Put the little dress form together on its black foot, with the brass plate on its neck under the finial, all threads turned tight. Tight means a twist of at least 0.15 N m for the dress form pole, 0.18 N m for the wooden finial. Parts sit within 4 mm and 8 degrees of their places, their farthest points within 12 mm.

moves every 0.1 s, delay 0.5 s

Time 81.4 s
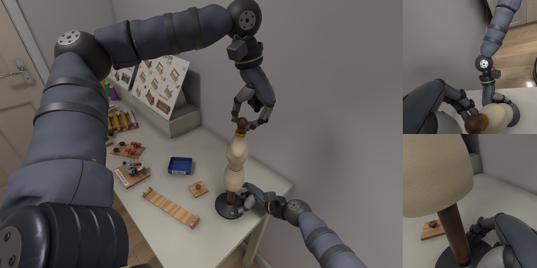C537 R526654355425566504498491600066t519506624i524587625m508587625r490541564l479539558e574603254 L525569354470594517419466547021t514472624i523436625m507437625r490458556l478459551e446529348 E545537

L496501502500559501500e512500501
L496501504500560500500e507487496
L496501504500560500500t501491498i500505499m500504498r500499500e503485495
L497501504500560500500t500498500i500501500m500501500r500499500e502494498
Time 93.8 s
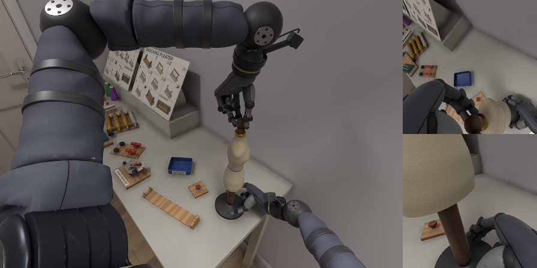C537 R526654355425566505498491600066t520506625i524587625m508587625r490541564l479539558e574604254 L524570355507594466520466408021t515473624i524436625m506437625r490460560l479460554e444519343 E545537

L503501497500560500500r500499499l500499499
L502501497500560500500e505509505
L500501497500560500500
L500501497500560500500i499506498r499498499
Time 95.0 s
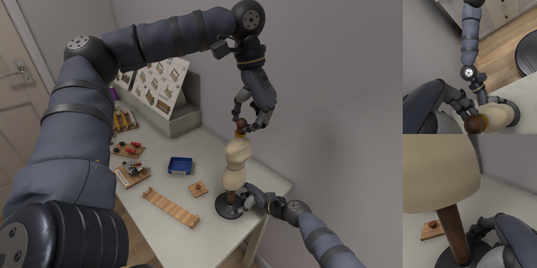C537 R526654355425566505498491600066t520506624i524587625m508587625r490541564l479539558e574604253 L525570354479594527442466574021t514473624i523436625m506437625r489457555l478458551e449532350 E545537

L497501503499560500500t500489497i500505499m500504498e503477492
L497500504500560501500t500496499i500502499m500501499e502481493
L498501505500557501500t500501500i500499500m500499500e500495498
L499501504500537500500t500502500i499498500m500498500e499501500
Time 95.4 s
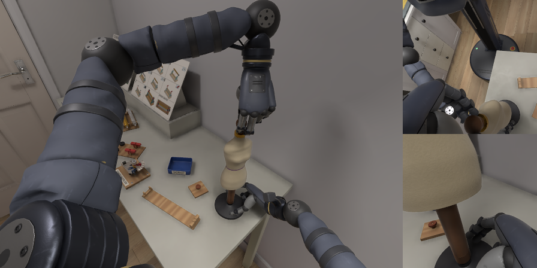C537 R526654355425566505498491600066t520506625i524587625m508587625r490541564l479539558e573604253 L524570354508594534522465591021t515473624i523436625m506437625r489457555l478458551e455532351 E545537

L500500502500514500500t500503500i499497500m500496500
L500500501t500503500i500496500m500496500
hold
L501501501500497500500t500501500m500497500r500501502l500501501
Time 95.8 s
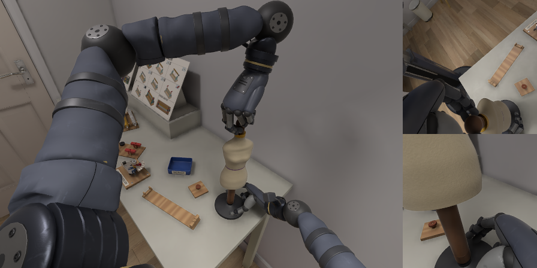C537 R526654355425566505498491600066t520506625i524587625m508587625r490541564l479539558e574604254 L524570354531594515585466541022t515474624i524436625m506437625r489457555l478458551e456526349 E545537

L501501500500478500500t500499500i500499500r501504504l501503503
L502501499500454500500i500499500r500501505l500501504e501497499
L503501499499443500500r500501503l501501503
L503500499499441499500r500500506l501501506e494496498
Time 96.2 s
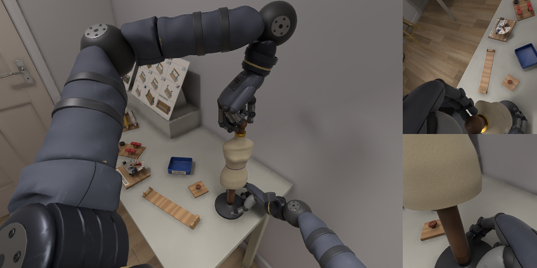C537 R526654355425566505498491600066t520506625i524587625m508587625r490541564l479539558e574603253 L524570354533594508592466521030t515477625i523432625m506433625r489457555l478458551e456526349 E545537

L503501499500440500500
L503500500500440500500r500501505e490497498
L504501501500440500500r500500502
L504501502500440500500e484497496
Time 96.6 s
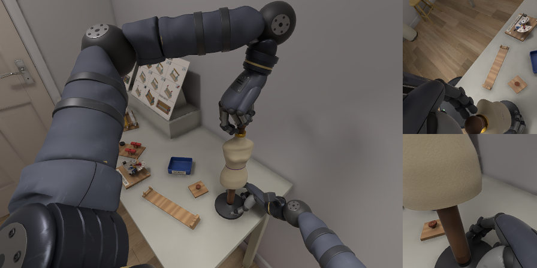C537 R526654355425566505498491600066t520506625i524587625m508587625r490541564l479539558e574604253 L524570354526594522574466558031t515477625i523431625m506431625r490459560l478460554e456526349 E545537

L504501502500440500500e483496495
L503500503500440499500e482495494
L502500504500441499500
L502500505500441500500e484492492
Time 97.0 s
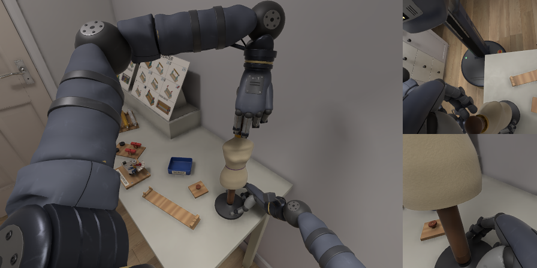C537 R526654355425566505498491600066t520506625i524587625m508587625r490541564l479539558e573604254 L525570354500594535500465594031t515477625i523430625m506430625r490460566l479461559e452525348 E545537

L501501505500440500500e487489491
L501501504500440500500e489487490
L500501504500441499500
L499500505500443499500e495500498
